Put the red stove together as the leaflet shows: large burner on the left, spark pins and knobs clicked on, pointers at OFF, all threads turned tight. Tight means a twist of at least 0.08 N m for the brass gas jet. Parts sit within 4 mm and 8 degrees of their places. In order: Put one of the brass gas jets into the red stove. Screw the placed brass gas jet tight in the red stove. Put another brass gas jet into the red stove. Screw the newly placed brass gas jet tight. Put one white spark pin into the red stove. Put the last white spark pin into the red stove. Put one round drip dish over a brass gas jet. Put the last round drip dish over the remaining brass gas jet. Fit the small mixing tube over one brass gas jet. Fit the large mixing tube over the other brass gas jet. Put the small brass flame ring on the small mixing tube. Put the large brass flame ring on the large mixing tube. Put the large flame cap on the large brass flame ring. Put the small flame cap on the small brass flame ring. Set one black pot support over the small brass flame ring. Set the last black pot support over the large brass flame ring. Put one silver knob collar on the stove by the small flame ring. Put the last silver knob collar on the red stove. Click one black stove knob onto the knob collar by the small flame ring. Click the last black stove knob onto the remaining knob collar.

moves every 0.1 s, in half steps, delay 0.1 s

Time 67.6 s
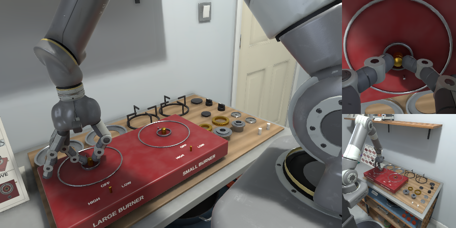C526 R437589378500600501401500489010t500481675i530600675m500514678r470594676e506454351

R502502499500608500500
R502502499500608500500
R502502499500606500500
R502502499500608500500
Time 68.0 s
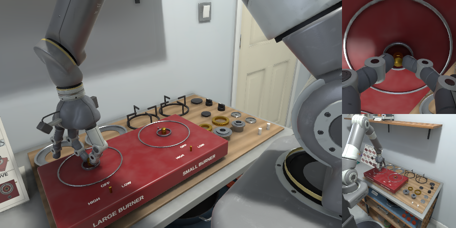C526 R438589378500600501424500565010t500481675i530599675m500514678r470594676e502453344

R502502499500608500500
R502502499500608500500
R501502497500608500500
R501502497500606500500
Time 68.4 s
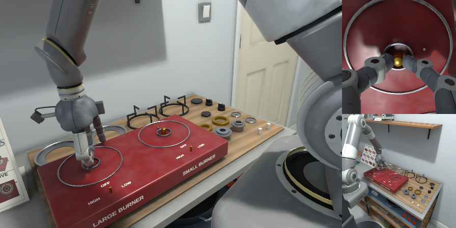C526 R438589379500600500498500600010t500481675i530599675m500514678r470594676e499453338

R501502497500606500500
R501502497500606500500
R501502497500608500500
R501502497500608500500
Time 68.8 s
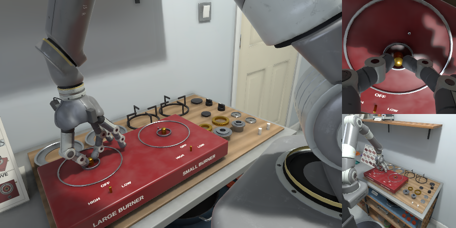C526 R438589378500600500573500569010t500481675i530599675m500514678r470594676e495454331

R501502497500606500500
R501502497502606499500
R501502497502608499500
R499502498500608500500
